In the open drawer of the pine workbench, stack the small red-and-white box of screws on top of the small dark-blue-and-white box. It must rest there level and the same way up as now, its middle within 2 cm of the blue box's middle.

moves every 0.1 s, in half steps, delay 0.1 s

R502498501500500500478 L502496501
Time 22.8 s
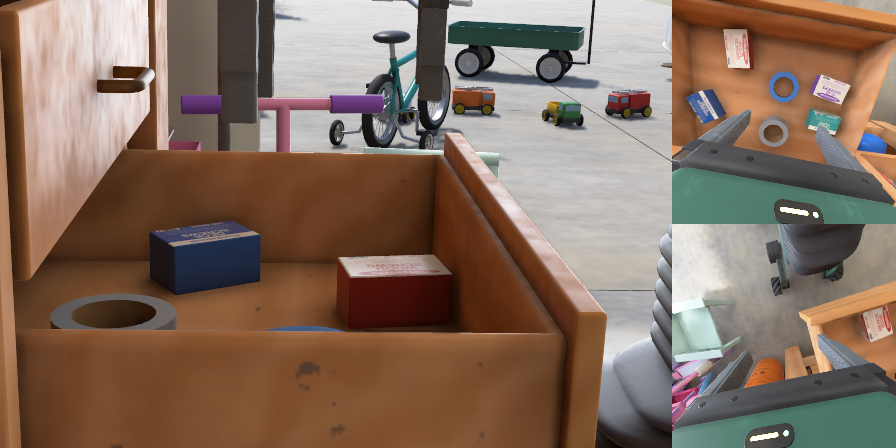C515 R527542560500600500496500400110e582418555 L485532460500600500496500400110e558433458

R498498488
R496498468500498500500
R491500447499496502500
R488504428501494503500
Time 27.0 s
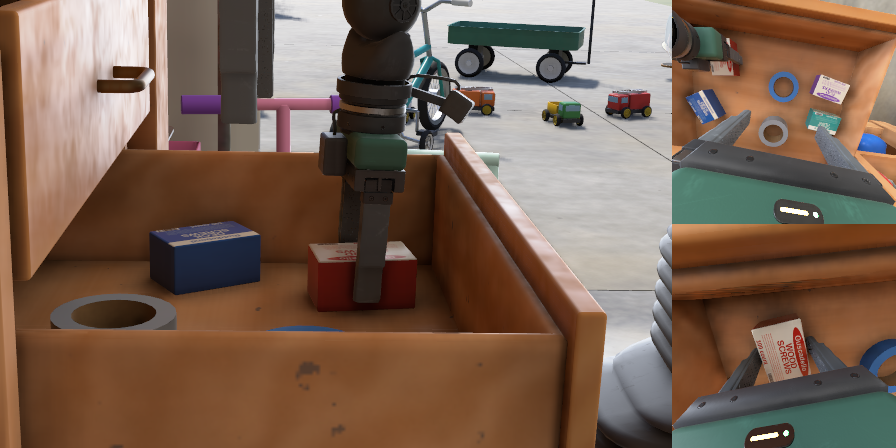C515 R508583509495600500518501402076e553452531 L485532459500600500496500400110e558433458

R501498503500500500481
hold
hold
hold
hold
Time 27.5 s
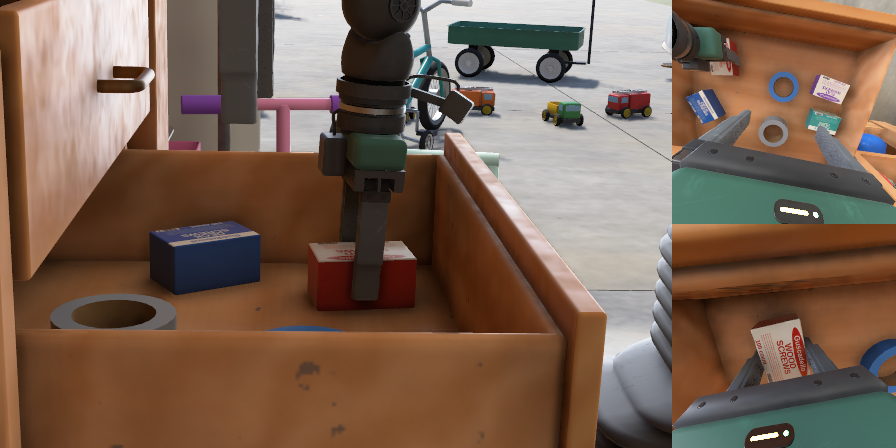C515 R508583509495600500518501402061e553452531 L485532459500600500496500400110e558433458

hold
R495482502500500500494
R486464503
R472444506500496500500
R461430512500490500500
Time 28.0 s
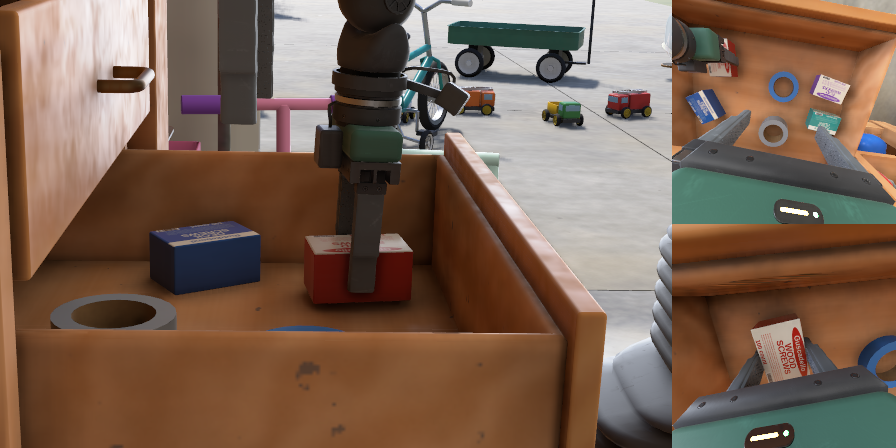C515 R507580509495600500518501402061e554450532 L485532459500600500496500400110e558433458

R441432524500478500500
R422444533498470499500
R410468537498466499500
R404486535499466502500
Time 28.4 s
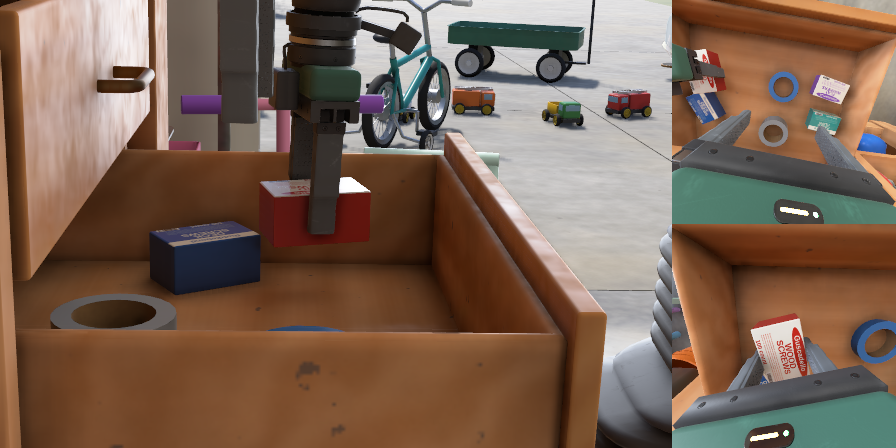C515 R494567513496600499532500405061e552449540 L485532459500600500496500400110e558433458

R410498524499472502500
R423502514499482502500
R441504507499490504500
R458502503
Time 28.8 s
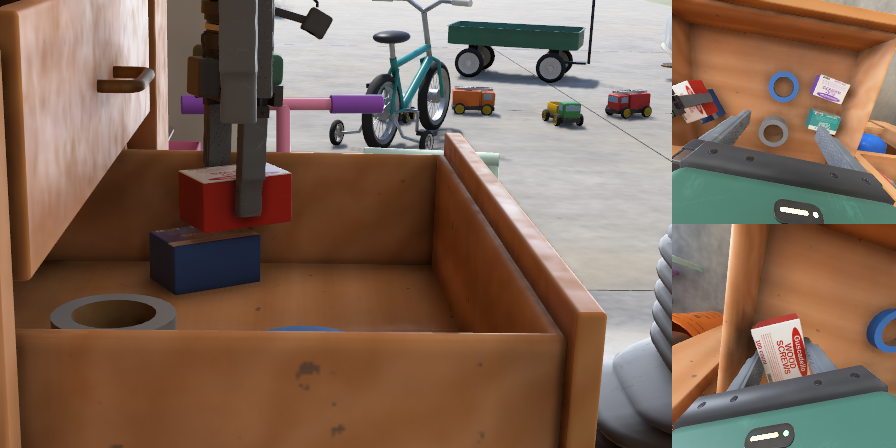C515 R475567519497600497551499414061e544465544 L485532459500600500496500400110e558433458

R478498500
hold
hold
hold
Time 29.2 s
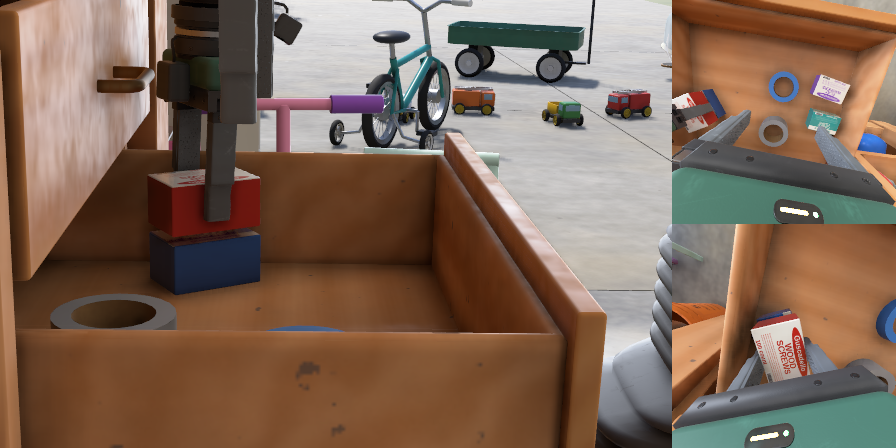C515 R469568519496600497552499415061e543472543 L485532459500600500496500400110e558433458

hold
hold
R504494500
hold
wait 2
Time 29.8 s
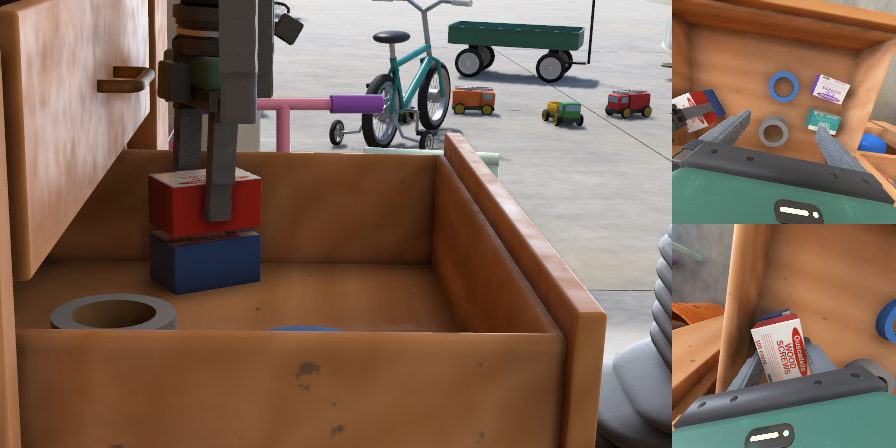C515 R469568519496600497552500415061e543472543 L485532459500600500496500400110e558433458

R502496501
R502500501502500501500
R503504499
R503506499
R502506501
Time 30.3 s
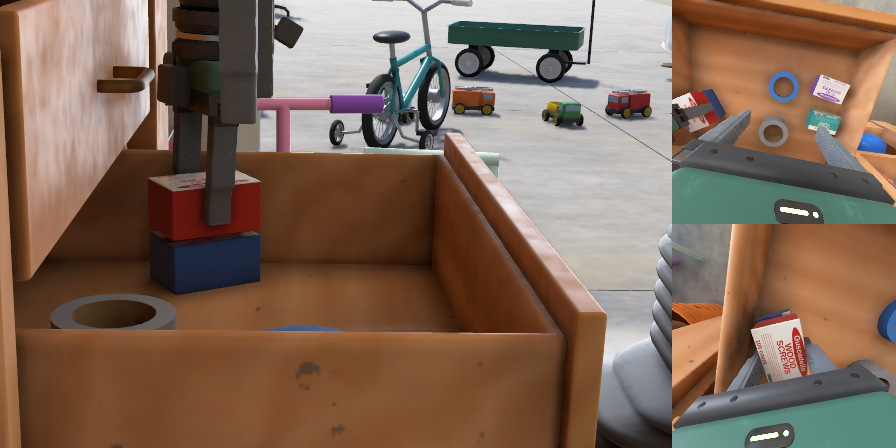C515 R469569519496600498552500415061e543473542 L485532459500600500496500400110e558433458

R503506503
R504506501
R504494501
hold
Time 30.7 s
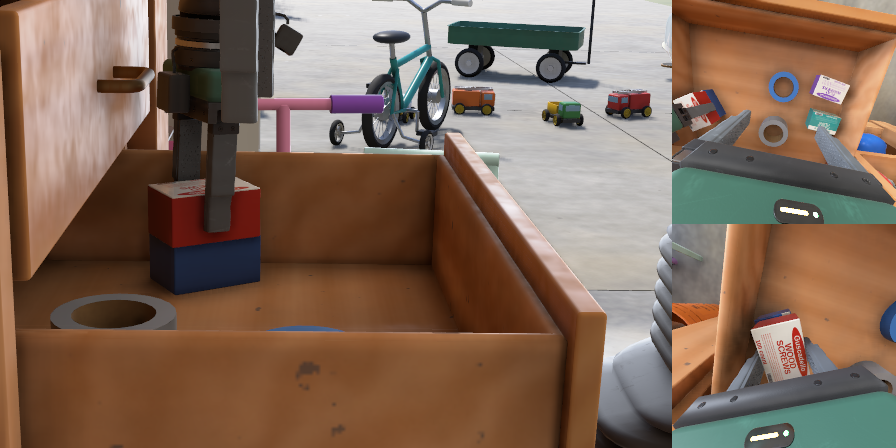C515 R469570519496600497552500415061e542475542 L485532459500600500496500400110e558433458

hold
R502494501
hold
hold
R502496501500500500513
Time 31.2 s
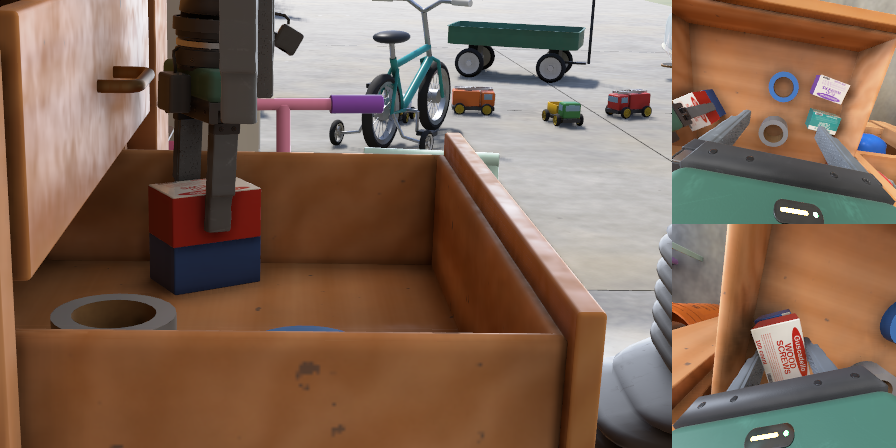C515 R469570519496600498552500415061e543474542 L485532459500600500496500400110e558433458

hold
hold
hold
R504490501
R506470502
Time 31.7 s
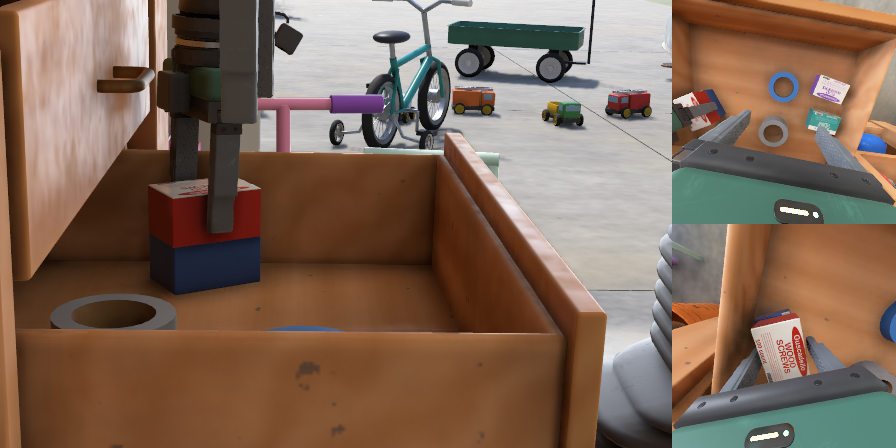C515 R469570519496600498552500415074e543474542 L485532459500600500496500400110e558433458

R508446501
R514428502
R523418501
R530416501
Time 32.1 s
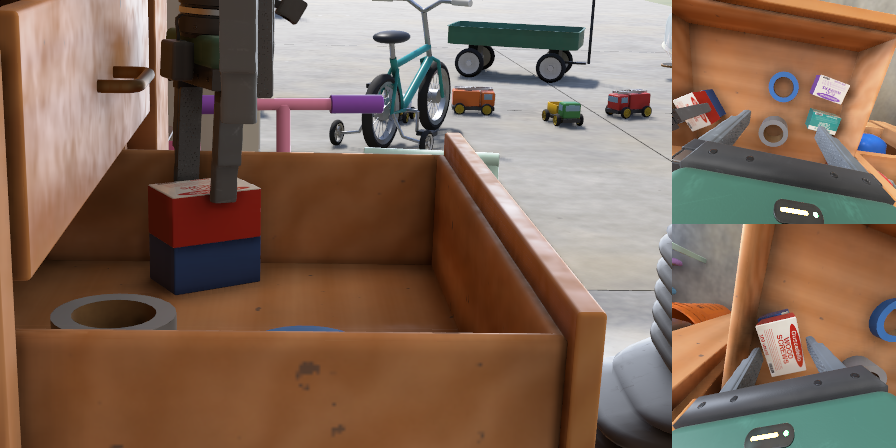C515 R470560519495600498552500415074e544466543 L485532459500600500496500400110e558433458

R529424503501500498536
R525438503
R516458502
R508478501
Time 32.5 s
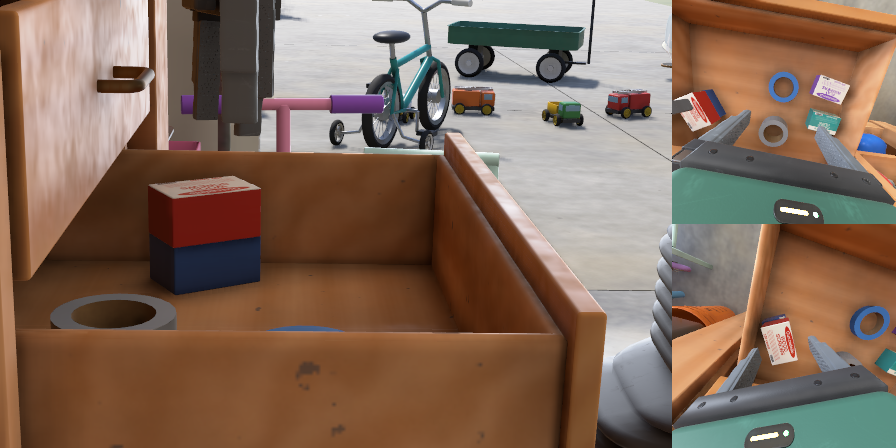C515 R476545519495600498552501415088e549452545 L485532459500600500496500400110e558433458

hold
R502498501
hold
hold
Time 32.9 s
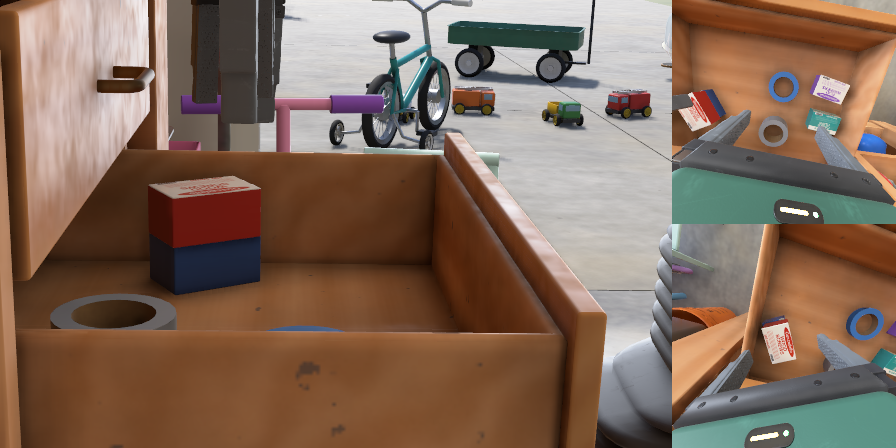C515 R477543519496600498552500415110e550451545 L485532459500600500496500400110e558433458

hold
hold
hold
hold
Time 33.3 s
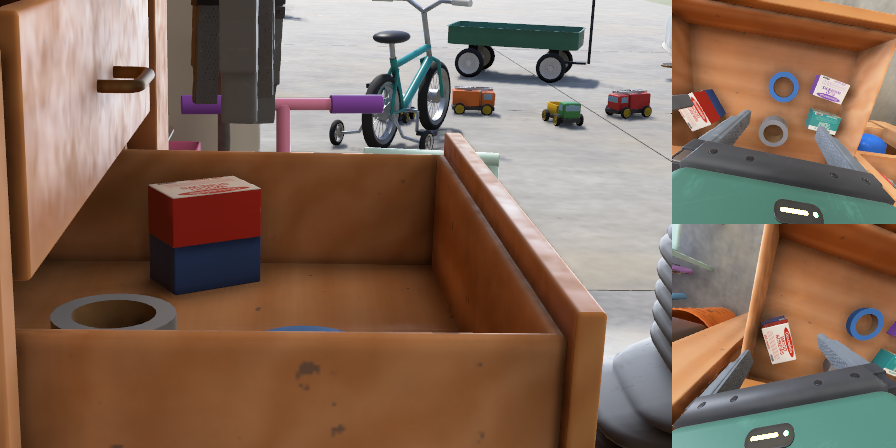C515 R477543519496600498552500415110e550451545 L485532459500600500496500400110e558433458

hold
hold
hold
hold
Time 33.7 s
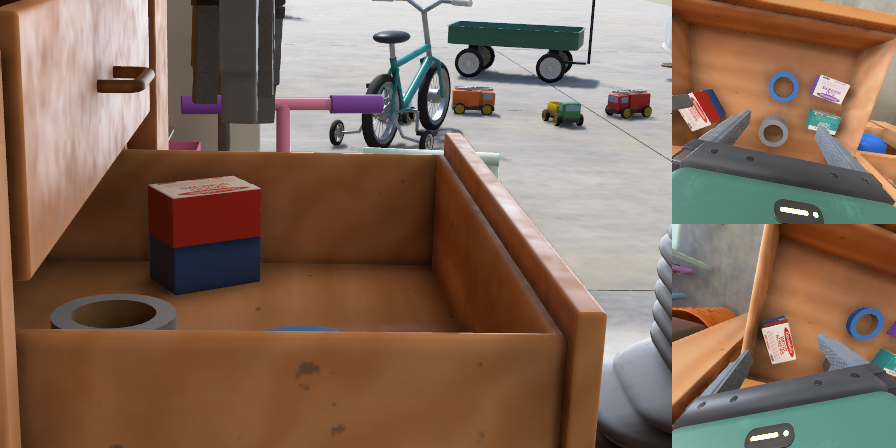C515 R477543519496600498552500415110e550451545 L485532459500600500496500400110e558433458

done
